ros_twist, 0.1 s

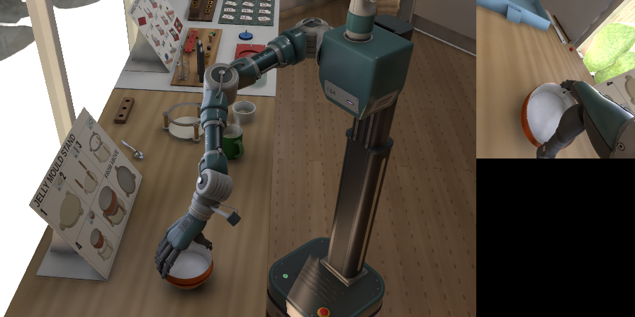R 697 84 66, 0 1 -100, 100 2 0, 96, tips 16 -23 117, 21 121 116, 4 116 120, -13 113 117, -28 108 100. Base. Camera 1177 898 1168, -48 -61 -63, -79 61 2

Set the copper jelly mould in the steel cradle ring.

twist: {linear: {x: -0.005, y: 0.000, z: 0.023}, angular: {x: 0.00, y: 0.00, z: 0.00}}
gripper: {position: 0.096}
thumb: {thumb_x: -0.005, thumb_y: 0.019, thumb_z: 0.002}
index: {index_x: -0.006, index_y: -0.015, index_z: 0.004}
middle: {middle_x: 0.000, middle_y: -0.014, middle_z: 0.003}
ring: {ring_x: 0.000, ring_y: 0.000, ring_z: 0.000}
little: {little_x: 0.000, little_y: 0.000, little_z: 0.000}
cmd_vel: {linear: {x: 0.000, y: 0.000}, angular: {z: 0.00}}
